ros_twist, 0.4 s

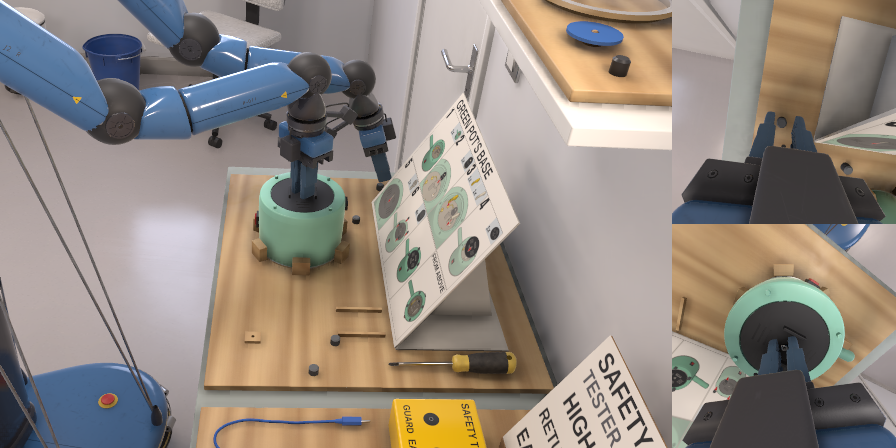R 558 104 139, 0 0 -100, -78 63 0, 13. L 697 330 59, 33 7 -94, 18 -98 -1, 25. Base. Camera 710 -992 870, -6 81 -59, 99 13 7

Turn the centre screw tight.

right_twist: {linear: {x: -0.001, y: 0.000, z: 0.021}, angular: {x: 0.00, y: 0.00, z: 1.11}}
right_gripper: {position: 0.013}
left_twist: {linear: {x: 0.000, y: 0.000, z: 0.000}, angular: {x: 0.00, y: 0.00, z: 0.00}}
left_gripper: {position: 0.025}
cmd_vel: {linear: {x: 0.000, y: 0.000}, angular: {z: 0.000}}
